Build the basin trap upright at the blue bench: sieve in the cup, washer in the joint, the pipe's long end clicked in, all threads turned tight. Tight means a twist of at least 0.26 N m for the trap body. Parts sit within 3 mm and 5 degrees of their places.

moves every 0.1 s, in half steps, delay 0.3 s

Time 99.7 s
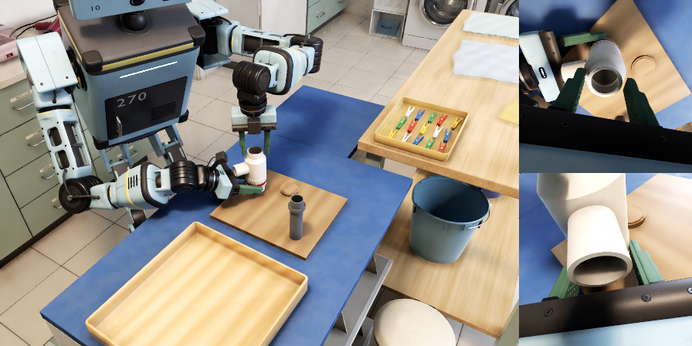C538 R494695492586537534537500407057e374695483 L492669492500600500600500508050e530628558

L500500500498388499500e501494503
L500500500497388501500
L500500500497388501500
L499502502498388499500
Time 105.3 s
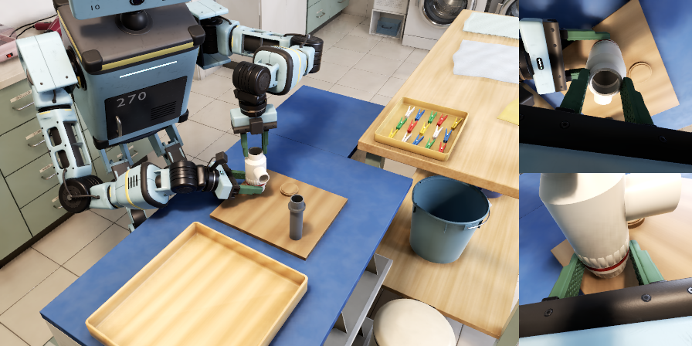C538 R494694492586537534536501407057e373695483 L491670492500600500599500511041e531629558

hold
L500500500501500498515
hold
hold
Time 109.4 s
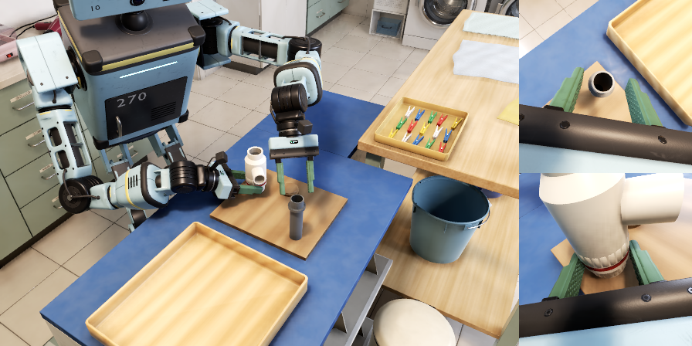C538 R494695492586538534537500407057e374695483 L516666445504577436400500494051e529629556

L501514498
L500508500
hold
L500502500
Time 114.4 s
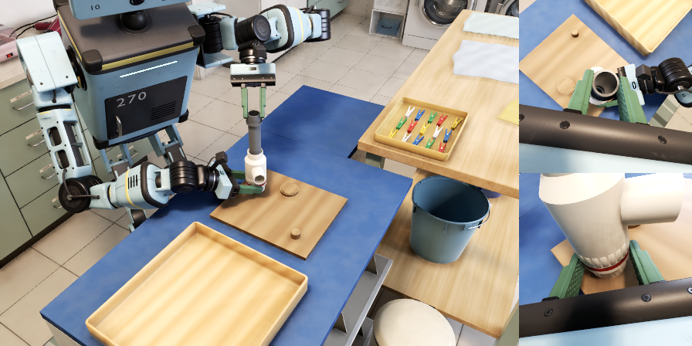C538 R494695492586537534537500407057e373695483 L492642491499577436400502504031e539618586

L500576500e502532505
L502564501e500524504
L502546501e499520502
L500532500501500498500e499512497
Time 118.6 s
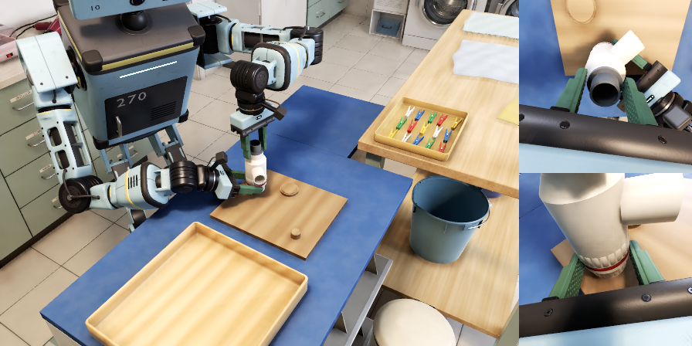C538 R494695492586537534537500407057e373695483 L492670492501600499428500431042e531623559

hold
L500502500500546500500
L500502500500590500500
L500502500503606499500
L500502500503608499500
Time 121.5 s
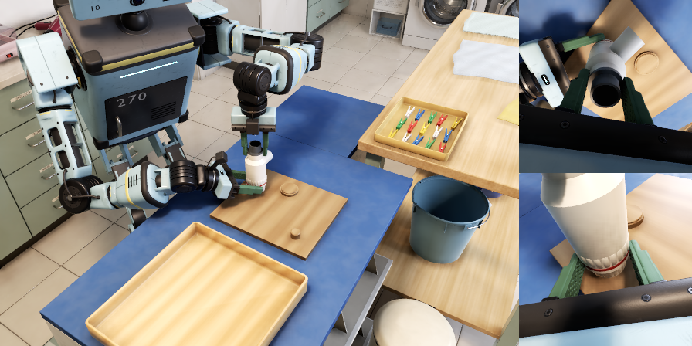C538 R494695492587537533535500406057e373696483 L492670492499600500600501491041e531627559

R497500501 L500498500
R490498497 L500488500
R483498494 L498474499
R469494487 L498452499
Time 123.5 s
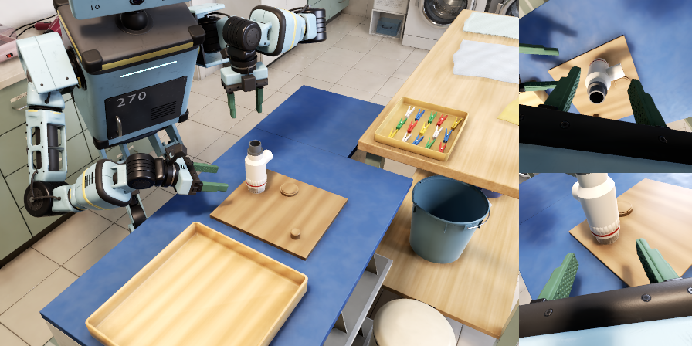C538 R471682483586538534537500407076e354692475 L486649509500600500595500532062e533612568

hold
hold
hold
hold
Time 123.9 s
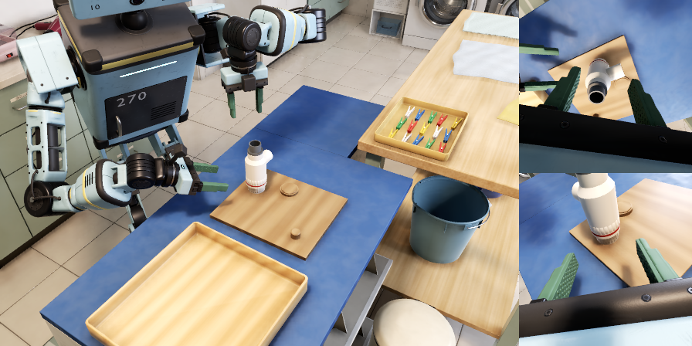C538 R471682483586538534537500407076e354692475 L486649509500600500595500532062e534612568

hold
hold
hold
hold
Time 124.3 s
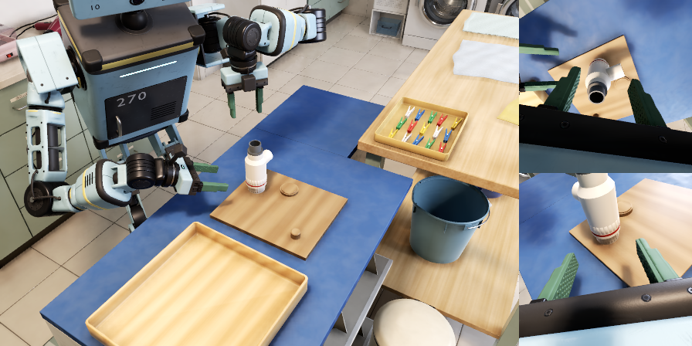C538 R471682483586538534537500407076e354692475 L486649509500600500595500532062e534612568

done
